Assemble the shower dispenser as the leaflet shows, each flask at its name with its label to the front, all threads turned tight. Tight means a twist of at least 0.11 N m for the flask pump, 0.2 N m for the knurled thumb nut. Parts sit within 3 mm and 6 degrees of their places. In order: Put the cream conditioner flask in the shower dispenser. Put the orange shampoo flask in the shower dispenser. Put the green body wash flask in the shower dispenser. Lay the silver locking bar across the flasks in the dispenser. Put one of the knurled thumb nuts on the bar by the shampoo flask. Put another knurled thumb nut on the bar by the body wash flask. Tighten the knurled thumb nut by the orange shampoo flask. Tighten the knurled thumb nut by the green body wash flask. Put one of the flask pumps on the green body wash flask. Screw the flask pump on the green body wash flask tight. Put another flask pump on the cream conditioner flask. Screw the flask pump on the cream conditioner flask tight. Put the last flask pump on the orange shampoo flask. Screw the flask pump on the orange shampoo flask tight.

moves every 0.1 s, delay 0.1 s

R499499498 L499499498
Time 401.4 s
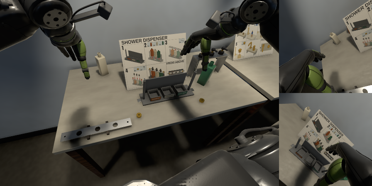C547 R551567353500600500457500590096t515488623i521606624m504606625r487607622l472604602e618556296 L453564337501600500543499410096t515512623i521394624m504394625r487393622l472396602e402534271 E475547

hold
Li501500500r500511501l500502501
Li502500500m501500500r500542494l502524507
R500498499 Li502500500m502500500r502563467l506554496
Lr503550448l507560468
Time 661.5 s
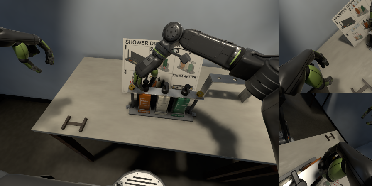C550 R507599340500600500408500461023t514527624i521565626m504565625r487558622l472561609e583555304 L418569335500600500472500404033t515477625i523429625m507429625r490460566l479461559e370551255 E507550

hold
hold
R501500499501522500500
R501501499501544500500e532488486
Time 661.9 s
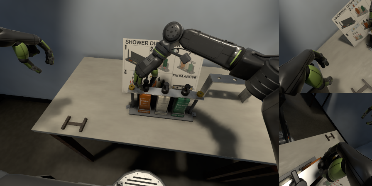C550 R507599340500600500407500464023t514527624i521565626m504565625r487558622l472561609e583555304 L418569335500600500472500404033t515477625i523429625m507429625r490460566l479461559e370551255 E507550

R502500498501547500500t503523493m501492498e529476485
R501500498500542501500
R500500499500539501500e511470490
R500500499501538500500
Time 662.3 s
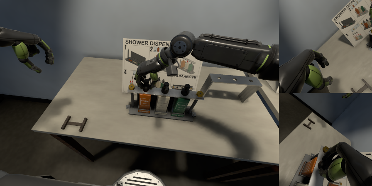C550 R506599340500600500405500530023t514527624i521565626m504566626r487558622l472561609e595547298 L418568335500600500472500404033t515477625i523429625m507429625r490460566l479461559e369551256 E507550

R500500498501536500500t502522493i500487496e496476497
R500500498500536500500e494498503
R501500499500541500500e489508508
R501500500500545500500t503521494
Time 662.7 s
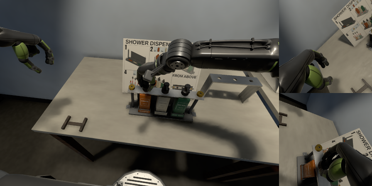C550 R506599340500600500435500576023t514527624i522565626m504566626r487558622l472561609e595539297 L418569335500600500472500404033t515477625i523429625m507429625r490460566l479461559e370552256 E507550

R500499500500548500500
R500499499500551500500
R500499499500553500500e453493515
R500499500500554499500
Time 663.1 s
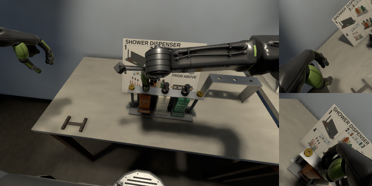C550 R506599340499600500504500600023t515527624i522565626m504566626r487558622l472561609e584538302 L418569335500600500472500404033t515477625i523429625m507429625r490460566l479461559e370551255 E507550

R500499500500554499500
R501499499500554500500e451502508
R501499498500554500500
R501499498500551500500
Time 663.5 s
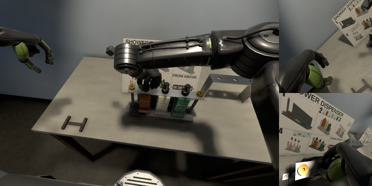C550 R506599341499600501575500566023t515527624i522565626m504566626r487558622l472561609e564538306 L418568335500600500472500404033t515477625i523429625m507429625r490460566l479461559e370551255 E507550

R501499498499533500500
R501499498499513500500t503520494i499488496m500492497
R501499498
hold
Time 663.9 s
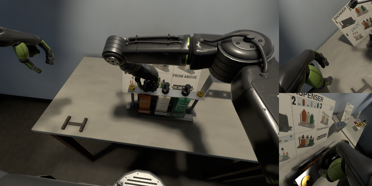C550 R507600340500600500595500531023t515527624i522565626m504565626r487558622l472561609e554542307 L418569335500600500472500404033t515477625i523429625m507429625r490460566l479461559e370551255 E507550

Rt502516495i499490497m500494498
R500498499t501506499i499496499m500498499
Rt500499500i500501500m500501500r500501500l500501500
Rt500497500i500503500m500503500r500503500l500503500
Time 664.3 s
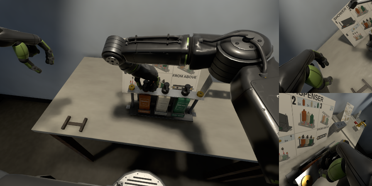C550 R506600340500600500595500532025t515525625i521565626m504566626r487558622l472561609e553542307 L418569335500600500472500404033t515477625i523429625m507429625r490460566l479461559e370551255 E507550

Rt500496500i500505500m500505500r500506500l500506500
Rt500488499i500514499m501513499r500516500l498518500
Rt500490500i500511500l499516500
Rt500494500m500507500r501510500l501512499
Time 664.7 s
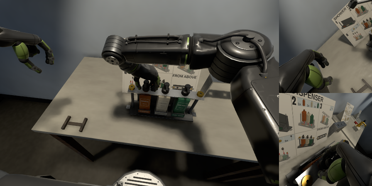C550 R506599340500600500595500532043t515517624i521576625m504575625r487570622l471574610e553542307 L418569335500600500472500404033t515477625i523429625m507429625r490460566l479461559e370551255 E507550

Rt500499500r500507500
Rl501502500
R501498499m500499500r500503500
R501496499
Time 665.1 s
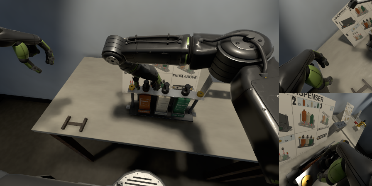C550 R506599340500600500595500532050t515514624i521579626m504579625r487579622l472582609e553542307 L418569335500600500472500404033t515477625i523429625m507429625r490460566l479461559e370551255 E507550

R501492498
R501487498
R501482499
R501479499e498486497
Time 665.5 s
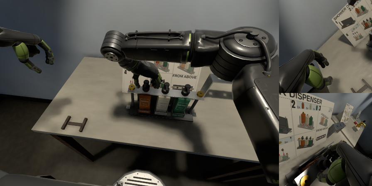C550 R506595340500600500595500532050t515514624i521579626m504579625r488579622l472582609e553540307 L418569335500600500472500404033t515477625i523429625m507429625r490460566l479461559e370551255 E507550

R501479499500499500500e498483496
R501484499500491500500e503485496
R501489498500481500500
R501493499500466500500e520481494
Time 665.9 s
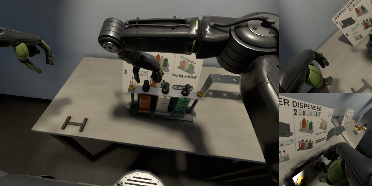C550 R506588340500600500591500541050t515514624i521579626m504579625r488579622l472582609e554534305 L418569335500600500472500404033t515477625i523429625m507429625r490460566l479461559e370551255 E507550

R501497499500452500500e533478491
R502499497499445500500
R501499497499444500500t500501500
R501499498500445500500
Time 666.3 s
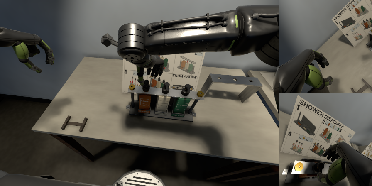C550 R506587340501600499541500591050t515514624i521579626m504579625r488579622l472582609e568527302 L418568335500600500472500404033t515477625i523429625m507429625r490460566l479461559e370551256 E507550

R501499498500445501500
R501500498499447501500
R501502498500450501500
R501505499500454501500
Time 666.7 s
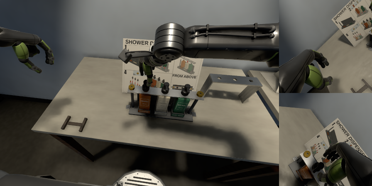C550 R506587339501600500462501592049t515515624i521579626m504579625r488579622l472582609e588533298 L418568335500600500472500404033t515477625i523429625m507429625r490460566l479461559e369551255 E507550

R502510499499457501500
R502513499499458501500
R502515500500459501500
R501516500500459500500e494537507
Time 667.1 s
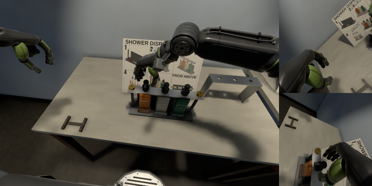C550 R506592339501600500413500549049t515515624i521579626m504579625r488579622l472582609e596544297 L417569335500600500472500404033t515477625i523429625m507429625r490460566l479461559e369551255 E507550

R501516499500457500500e482552511
R501514499500453500500e470552513
R502511498499453500500
R501505498500471500500
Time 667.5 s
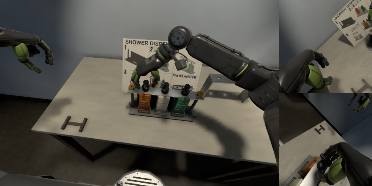C550 R507598340500600500401500484049t515515624i521579626m504579625r488579622l472582609e589564300 L417569335500600500472500404033t515477625i523429625m507429625r490460566l479461559e369551255 E507550

hold
R502499498500499500500
hold
hold
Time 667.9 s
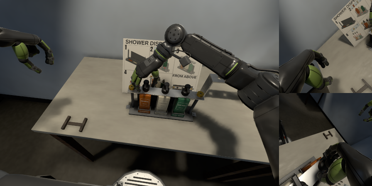C550 R507599339500600500405500468049t515515624i521579626m504579625r488579622l472582609e584566303 L418568335500600500472500404033t515477625i523429625m507429625r490460566l479461559e370552255 E507550

hold
Rt500501500i500498500m500499500r500499500l500499500
R500499499501501500500t500512500i500488500m500488500r500488500l500488500
R501499499501503500500i500488500m500488500
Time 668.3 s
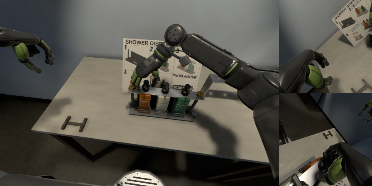C550 R507599339500600500405500468047t515516624i521578626m504578625r488579622l472581609e584566302 L418569335500600500472500404033t515477625i523429625m507429625r490460566l479461559e370551255 E507550

R501499499500504500500t500511500i500486500m500487500r500487500l500489500
R501499499500505500500t500509500i500493500m500494500r500494500
R501499498500509500500t500499500i499498500m500499500r500494500l500494500
R501499499500515500500t502511497i499493497m500497498r500495500l500494500
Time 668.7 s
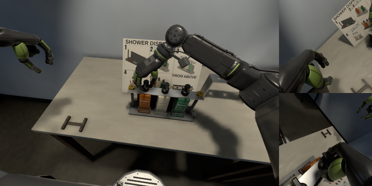C550 R507599340500600500403500475026t514525625i522566626m504566626r488564622l472567610e585566302 L418569335500600500472500404033t515477625i523429625m507429625r490460566l479461559e370551255 E507550

R501500499500528500500t503522493i499488496m500494497
R501500499501541500500t504526491i499486495m500493497
R501499498501546500500t503521493i499487496m501494498
R500499498500546500500t503525491i499485495m501493497
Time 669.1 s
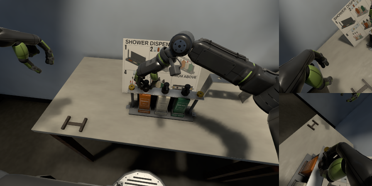C550 R507600340501600501403501523023t515528624i521566626m503566625r488560622l472562609e593565299 L418569335500600500472500404033t515477625i523429625m507429625r490460566l479461559e369551255 E507550

R499498499500545501500t503527490i499482494m501491497
R499498499501545501500
R500498499500546500500t503526491
R500498500500549500500t503525491i499483495
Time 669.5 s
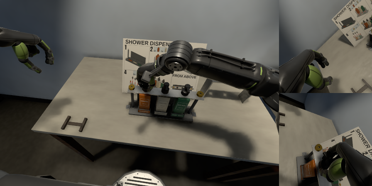C550 R506600339500600500439500579023t514528624i521566626m504566625r488560622l472562609e595561298 L417569335500600500472500404033t515477625i523429625m507429625r490460566l479461559e369551255 E507550

R500499500500550499500t503524492i499484495m500492497
R500498500500550499500t503523492
R500498500500550499500t503522492i499485495e455486516
R500499499500549499500t503521493e456468513 Le500500500
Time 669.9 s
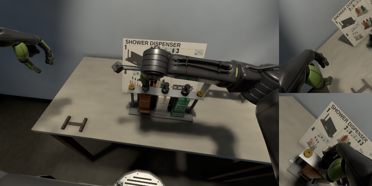C550 R506600340500600500509501600023t514528624i521566626m503566625r488560622l472562609e582560304 L418569335500600500472500404033t515477625i523429625m507429625r490460566l479461559e370551255 E507550

R501498499500550499500e453459509
R502497500500551499500e452458504
R502497500500550500500e455472501
R502497500501550500500e461492500
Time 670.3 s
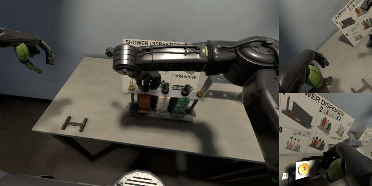C550 R506600340500600499575500566023t514528624i521566626m503566625r488560622l472562609e564545307 L418569335500600500472500404033t515477625i523429625m507429625r490460566l479461559e370551255 E507550

R502497499501538500500
R501497499500518500500
hold
hold
